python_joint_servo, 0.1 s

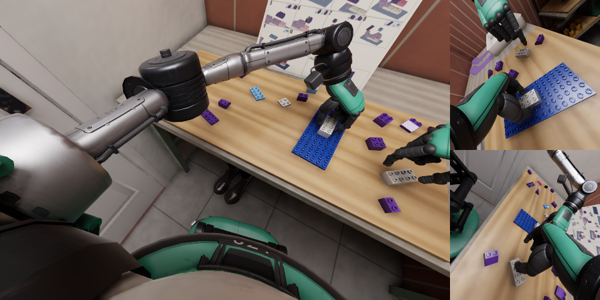R joints -31 69 45 127 105 -75 -47, 354 -307 93, 1 0 -100, 38 93 0, 32, tips 15 14 124, 15 79 125, 6 43 74, -10 40 66, -21 39 60. L joints 85 -6 -79 51 104 -71 -62, 489 -185 40, -1 -1 -100, 38 93 -1, 15, tips 16 -26 124, 15 -66 125, 6 -45 63, -10 -43 56, -22 -42 51. Torso joints 210. Base. Camera 138 20 421, 46 16 -87, 25 -97 -4
right.servo_j([-0.547, 1.206, 0.794, 2.218, 1.839, -1.314, -0.823])
right.gripper.move(0.032)
right.move_thumb(0.015, 0.014, 0.124)
right.move_index(0.015, 0.079, 0.125)
right.move_middle(0.006, 0.043, 0.074)
right.move_ring(-0.010, 0.040, 0.066)
right.move_little(-0.021, 0.039, 0.060)
left.servo_j([1.487, -0.100, -1.382, 0.896, 1.818, -1.236, -1.081])
left.gripper.move(0.015)
left.move_thumb(0.016, -0.026, 0.124)
left.move_index(0.015, -0.066, 0.125)
left.move_middle(0.006, -0.045, 0.063)
left.move_ring(-0.010, -0.043, 0.056)
left.move_little(-0.022, -0.042, 0.051)
torso.move(0.210)
base.move(0.000, 0.000, 0.000)

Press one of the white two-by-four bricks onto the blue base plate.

right.servo_j([-0.545, 1.210, 0.793, 2.215, 1.841, -1.313, -0.824])
right.move_thumb(0.015, 0.015, 0.124)
right.move_middle(0.006, 0.044, 0.074)
right.move_ring(-0.010, 0.040, 0.065)
left.servo_j([1.495, -0.098, -1.409, 0.892, 1.844, -1.225, -1.087])
left.gripper.move(0.000)
left.move_thumb(0.017, -0.048, 0.117)
left.move_index(0.018, -0.046, 0.119)
left.move_ring(-0.011, -0.043, 0.056)
